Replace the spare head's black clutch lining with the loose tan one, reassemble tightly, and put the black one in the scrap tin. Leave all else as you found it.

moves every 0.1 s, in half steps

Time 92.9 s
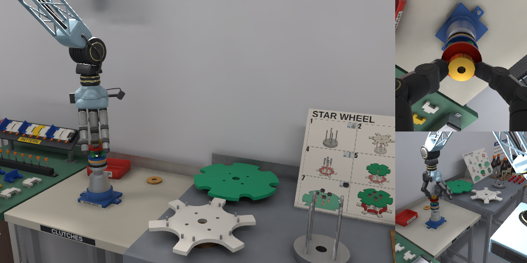C518 R417597536500600500535500406030t500473676i530609670m500526677r470606671e370453462

R503500501500396500500r500492505e546490484
R501498502500396500500
R501500502500398500500
R501500502500398500500
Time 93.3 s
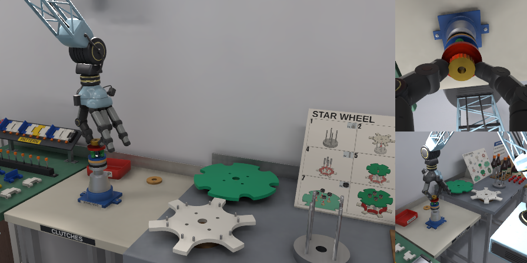C518 R417597536500600500588500453030t500473676i530607671m500526677r470600675e378451459

R501500502500396500500
R502500504500396500500
R500500504500398500500
R500500504500400500500
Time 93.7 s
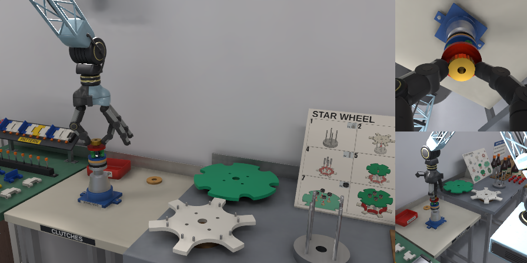C518 R417597536500600500597500523030t500473676i530607671m500526677r470599675e385450456

R499500503500400500500
R499500503500400500500
R497500504498400501500
R497500504498400501500
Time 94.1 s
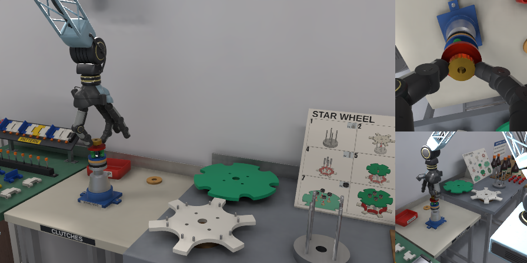C518 R418597536501600500559500581030t500473676i530607671m500526677r470599675e392450454

R497500504500398500500
R497500504501396502500
R496500502498396501500
R496500502498396501500
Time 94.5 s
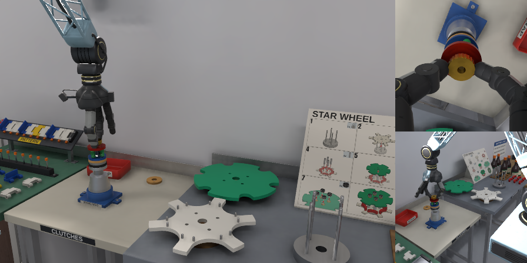C518 R418597536500600500491500600030t500473676i530607671m500526677r470599675e399451451

R495500503500398500500
R496500502501398502500e545508487
R496502500500396500500
R496502500498396501500
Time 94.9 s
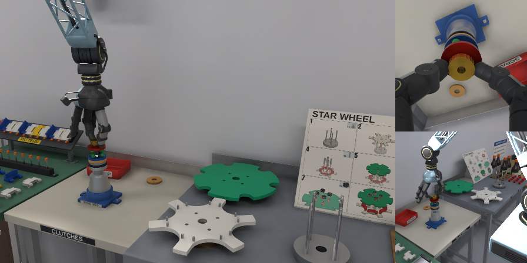C518 R418597537500600501427500568030t500472676i530607671m500526677r470599675e407452449

R496500500498396501500
R496502500498396501500
R497502499500396500500
R497502499500398500500
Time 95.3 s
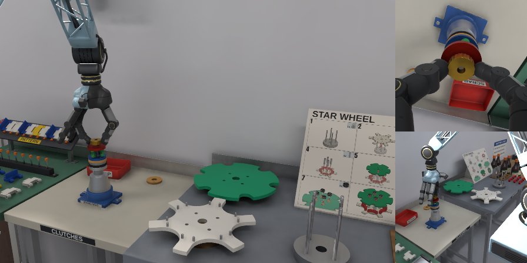C518 R417597537500600500400500502030t500472676i530607671m500526677r470599675e415454447

R497502499500410500500t500507498m500489497
R499502498498446501500t500502499m500497499
Rt500499500m500501500
R499502498500498500500
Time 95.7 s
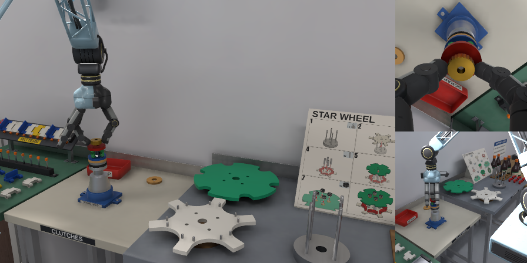C518 R417597537500600500405500469033t500471676i530607671m500527678r470599675e420456445

Rt500499500m500501500
Rt500499500m500501500
Rt500496500m500504500
Rt500493500i500507495m500506500r500510494
R500500500500508500500i500510493m500505500r500518489
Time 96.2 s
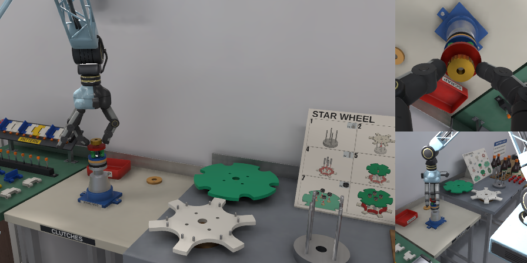C518 R417597537500600500405500469038t500469676i530607671m500529678r470599675e420456445

R500500500500540500500t500496500r500519487
R500498500500578500500t500499500i500509493r500515488
R500498500500598500500i500506494r500510492
R500498500500602500500i500506495
